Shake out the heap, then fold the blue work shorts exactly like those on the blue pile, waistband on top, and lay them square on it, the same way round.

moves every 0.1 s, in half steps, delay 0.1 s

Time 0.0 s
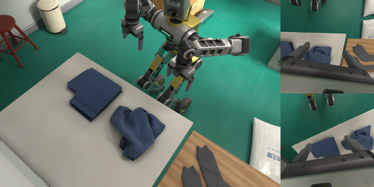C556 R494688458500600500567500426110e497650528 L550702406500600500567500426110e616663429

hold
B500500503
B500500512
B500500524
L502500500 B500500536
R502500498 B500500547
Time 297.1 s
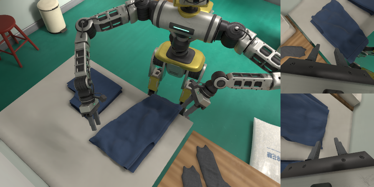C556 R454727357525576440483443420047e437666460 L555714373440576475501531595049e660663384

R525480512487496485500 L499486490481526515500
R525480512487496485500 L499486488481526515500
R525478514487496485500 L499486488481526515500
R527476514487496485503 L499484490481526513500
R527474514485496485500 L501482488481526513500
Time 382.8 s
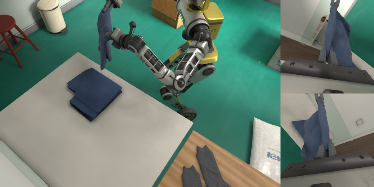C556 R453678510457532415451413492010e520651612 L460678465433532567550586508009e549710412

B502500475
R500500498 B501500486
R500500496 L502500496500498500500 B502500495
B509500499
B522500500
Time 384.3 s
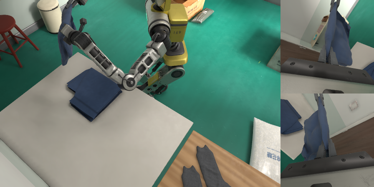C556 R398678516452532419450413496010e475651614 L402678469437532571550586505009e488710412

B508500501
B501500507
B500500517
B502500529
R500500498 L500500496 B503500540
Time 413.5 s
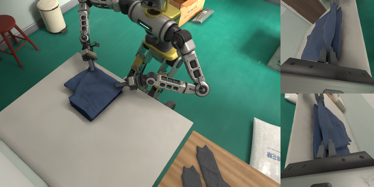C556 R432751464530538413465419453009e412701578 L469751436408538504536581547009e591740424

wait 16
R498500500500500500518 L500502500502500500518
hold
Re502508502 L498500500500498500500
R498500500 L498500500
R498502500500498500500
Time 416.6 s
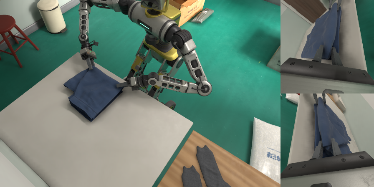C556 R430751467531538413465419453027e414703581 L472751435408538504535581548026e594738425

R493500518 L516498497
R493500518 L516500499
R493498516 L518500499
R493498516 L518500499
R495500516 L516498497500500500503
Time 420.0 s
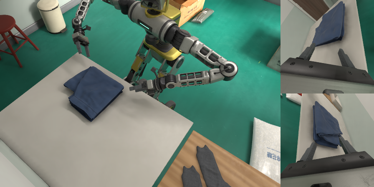C556 R417736485528539412465419453078e424696599 L494738420408539502535581547078e615698423

R483462509502502502500 L518464463498498500500e520538531
R481462511502504502509 L518462463498498498509e516540527
R481462511 L517464461e507538518
R481464511500502500510 L515464459500496498509e501530510
R479464511502502502500 L515464457498496498500e498514502
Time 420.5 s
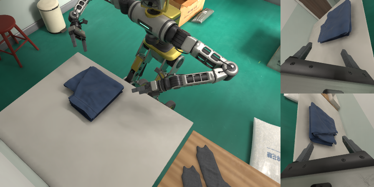C556 R413726488525540412465419453096e426694602 L499728409408540500535581547096e619707429

R479464509502504502504 L515466459498496498505e498504498
R484472507 L512472467e500498498
R488482505 L508480476
R494490502 L503488488
R500496500
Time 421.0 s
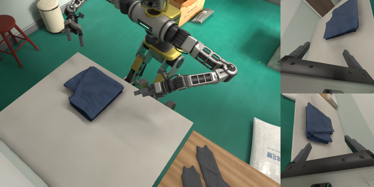C556 R408718490523541412465419453110e427693603 L502720400409541497535581547110e618709429

R500498500500500502500
R500500500 L500500500
hold
hold
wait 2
R500502500
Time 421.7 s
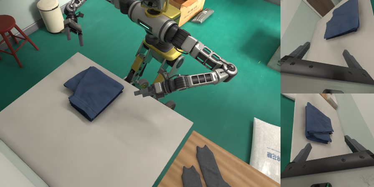C556 R407717490523541412465419453110e427693603 L503720399409541497535581547110e618709429

hold
hold
hold
hold
hold
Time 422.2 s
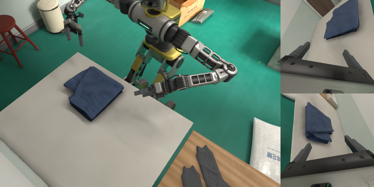C556 R407717490523541412465419453110e427693603 L503720399409541497535581547110e618709429

hold
hold
hold
hold
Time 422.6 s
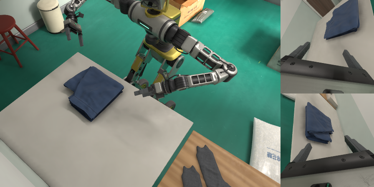C556 R407717490523541412465419453110e427693603 L503720399409541497535581547110e618709429

hold
hold
hold
hold
hold
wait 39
done
